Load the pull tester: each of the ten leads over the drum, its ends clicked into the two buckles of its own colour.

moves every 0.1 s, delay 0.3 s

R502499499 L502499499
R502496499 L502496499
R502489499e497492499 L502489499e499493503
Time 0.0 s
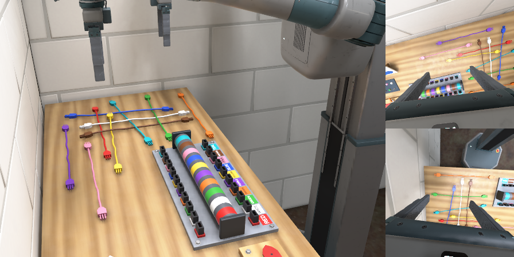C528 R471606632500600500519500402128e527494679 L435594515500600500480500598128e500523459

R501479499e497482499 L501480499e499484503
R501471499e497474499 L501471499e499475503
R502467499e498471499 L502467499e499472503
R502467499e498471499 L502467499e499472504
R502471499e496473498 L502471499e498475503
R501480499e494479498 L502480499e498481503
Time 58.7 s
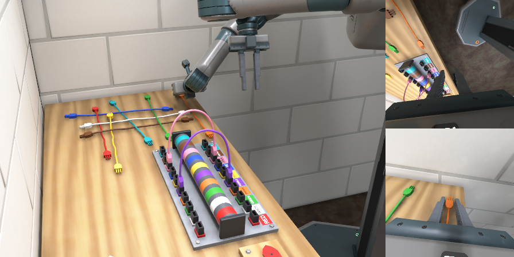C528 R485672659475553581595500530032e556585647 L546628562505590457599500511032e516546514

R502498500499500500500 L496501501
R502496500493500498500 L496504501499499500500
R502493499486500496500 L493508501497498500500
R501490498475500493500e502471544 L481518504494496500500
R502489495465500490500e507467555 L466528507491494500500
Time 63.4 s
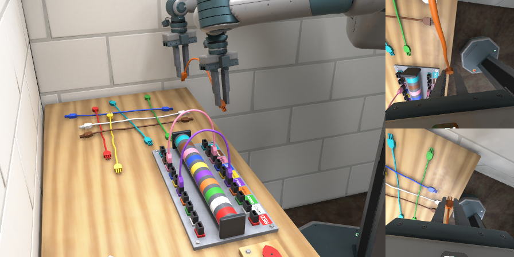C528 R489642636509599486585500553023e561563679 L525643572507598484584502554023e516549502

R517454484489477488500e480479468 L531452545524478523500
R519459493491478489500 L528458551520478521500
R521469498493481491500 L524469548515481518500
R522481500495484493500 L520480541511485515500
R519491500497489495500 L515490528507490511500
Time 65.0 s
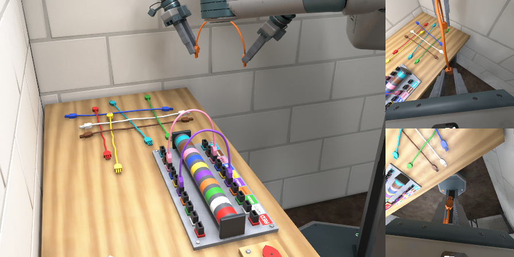C528 R501615624546586476546500589023e552553665 L546615600449582527546500589023e518550526

B513521549
B516525559
L502499498 B518529567
B519531573
B519533577
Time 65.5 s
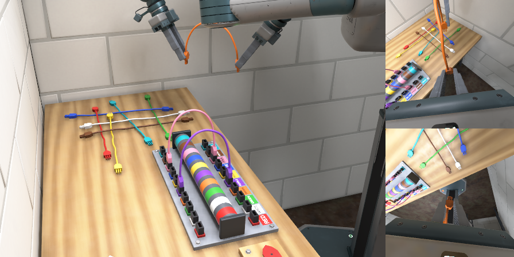C528 R489615602548585481537500593023e535553648 L536615583447582521536500593023e517550505

B520534579
B521534579
B520533578
R502499500 B519532575
B518530568
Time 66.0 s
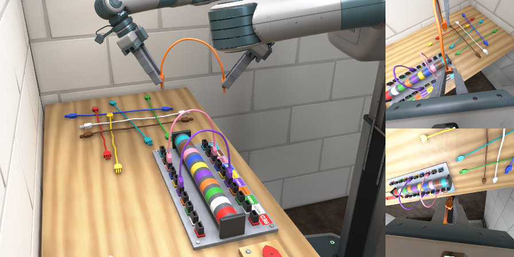C528 R472615542552585495510500599023e504553599 L522615536443582506510500599023e524550457

B516526560
B513522552
B511517542
L501499503499499500500 B508512530
B505507517
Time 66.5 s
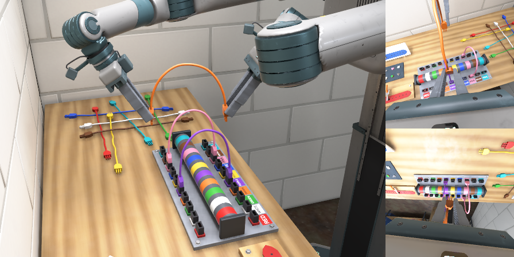C528 R471615480551585509484500599023e487553545 L521615488443582492484499599023e543550413

hold
hold
hold
R501499501499500500500
hold
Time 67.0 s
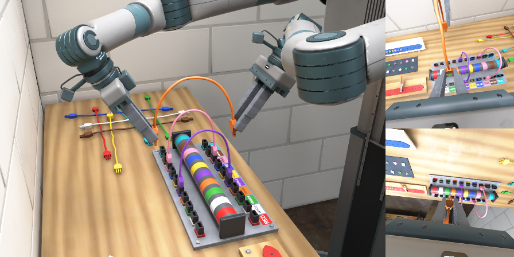C528 R475615458550586513475499597023e484553524 L524615471445582486474499597023e553550398

hold
hold
hold
hold
R509505506500498499500 L502505507499498502500
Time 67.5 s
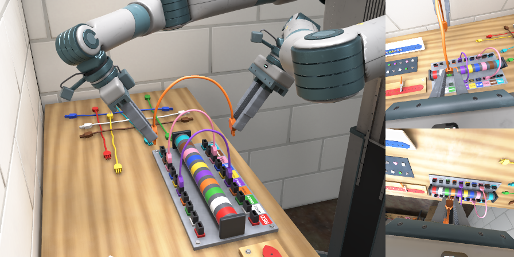C528 R474615459550586512475501597023e484553525 L524615472445582485474500597023e553550399

R518513510501497499500e499506508 L503514514499497504500e488505521
R530531517501496498500e497514519 L506531519499497505500e485511532
R538546523501497497500e498524525 L509545522499498505500e487523534
R540562525501498497500e501536526 L512560520499499504500e495541529
R538569522501499497500e506542520 L512568516499499503500e501551524
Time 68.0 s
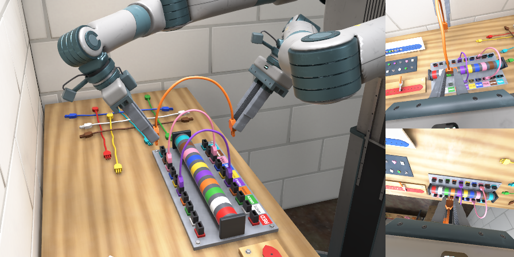C528 R476616460550585513474501596023e484554526 L524616473444581484473500596023e551551401

R527570514e510541508 L510569510e506550515
R516566507e512537497 L507565505e513549506
R507555502e512530490 L504554501e515541499
R503542500e510522489 L503542500
R502527500 L502527499
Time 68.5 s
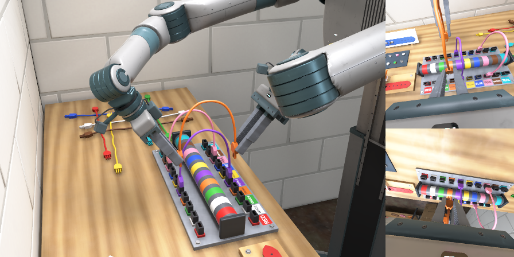C528 R490639469553583516471500596023e484567536 L527639481440578481470500595023e548566414

R501515500 L502515500
L501506500
L501502500
R502500500
hold
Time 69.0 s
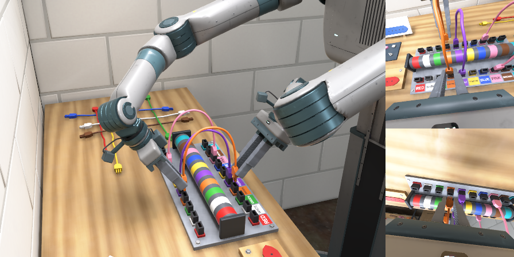C528 R491656470553583517470500596023e488576534 L528656481440578481470500596023e552579415

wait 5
L502499499
hold
hold
R502500499 L502500499
R502503499499501501500 L501502499501500499500
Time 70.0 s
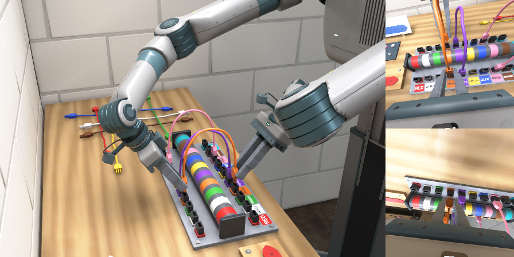C528 R491657470553583516471500596023e488576534 L528657481440578481470500596023e553579415

R502505499 L501505499
R502507500 L501507500
R501508500 L502508500
R501508500 L502508500
L502506500
R501503500
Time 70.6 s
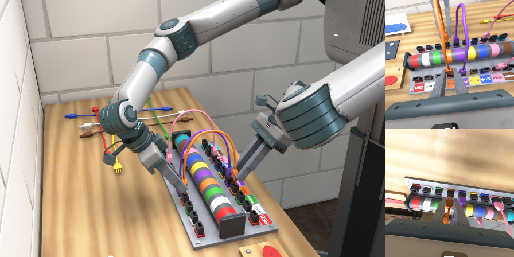C528 R491659469552584515471500596023e488577534 L528658480441578482470500596023e553580414

hold
hold
hold
R501504499 L501505499
R501508499 L501509499
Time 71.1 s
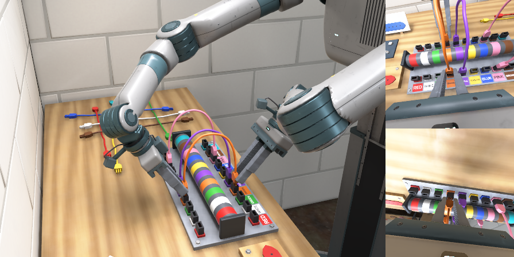C528 R491661470553583515471500596023e489578533 L528660481440578482470499596023e554581414

R501512499 L501513499e502503501
R501513499 L501513499
R501510500 L501511499
hold
R501504500 L501502499
R501498500 L501499499
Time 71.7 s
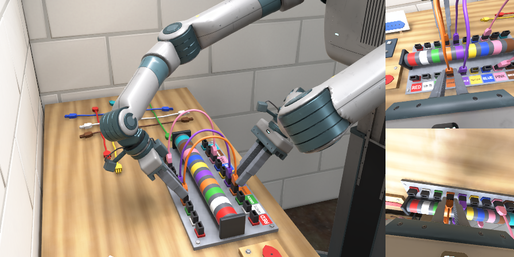C528 R491663469553583516471500596023e490579532 L528662481439577482470499596023e554582415

R501497500 L501498499
L501498499500500499500
hold
hold
R501497499500500501510 L501498499499500500510
